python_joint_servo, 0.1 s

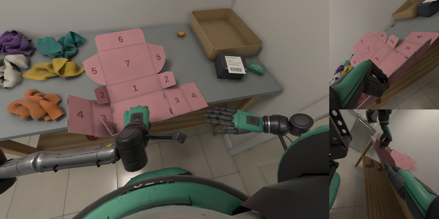R joints -35 22 34 118 94 -78 -84, 267 -300 779, 18 31 -93, 46 81 36, 30, tips 55 104 74, 27 144 97, 4 153 102, -18 145 97, -40 123 85. L joints 47 32 -86 136 -3 -101 83, 326 3 841, 14 -1 -99, -99 7 -14, 0, tips 16 -37 124, 20 -50 126, 5 -48 122, -11 -45 120, -28 -49 109. Torso joints 249. Base. Camera 121 -15 1285, 49 -12 -86, -20 -98 2
right.servo_j([-0.607, 0.382, 0.589, 2.067, 1.648, -1.357, -1.462])
right.gripper.move(0.030)
right.move_thumb(0.055, 0.104, 0.074)
right.move_index(0.027, 0.144, 0.097)
right.move_middle(0.004, 0.153, 0.102)
right.move_ring(-0.018, 0.145, 0.097)
right.move_little(-0.040, 0.123, 0.085)
left.servo_j([0.820, 0.566, -1.499, 2.381, -0.047, -1.757, 1.447])
left.gripper.move(0.000)
left.move_thumb(0.016, -0.037, 0.124)
left.move_index(0.020, -0.050, 0.126)
left.move_middle(0.005, -0.048, 0.122)
left.move_ring(-0.011, -0.045, 0.120)
left.move_little(-0.028, -0.049, 0.109)
torso.move(0.249)
base.move(0.000, 0.000, 0.000)

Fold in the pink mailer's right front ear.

right.servo_j([-0.725, 0.280, 0.604, 2.085, 1.680, -1.378, -1.609])
right.move_index(0.027, 0.143, 0.097)
right.move_middle(0.005, 0.154, 0.101)
right.move_ring(-0.018, 0.145, 0.098)
left.servo_j([0.821, 0.567, -1.499, 2.379, -0.045, -1.753, 1.445])
left.move_thumb(0.018, -0.061, 0.113)
left.move_index(0.019, -0.031, 0.117)
left.move_middle(0.005, -0.046, 0.121)
left.move_little(-0.028, -0.050, 0.109)
